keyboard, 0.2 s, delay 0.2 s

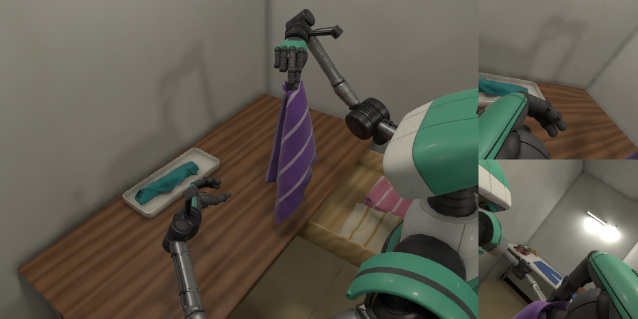R 119 439 842, -15 77 -62, -20 -64 -74, 0, tips 12 34 125, 21 46 124, 7 49 125, -10 43 56, -22 42 51. L -75 699 748, 76 32 57, 59 2 -80, 34, tips 15 -22 124, 24 -71 125, 7 -72 125, -10 -41 65, -22 -39 60. Base. Camera 1708, -2 62 78, 100 4 0

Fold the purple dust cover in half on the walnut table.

L> d1 w1 l1
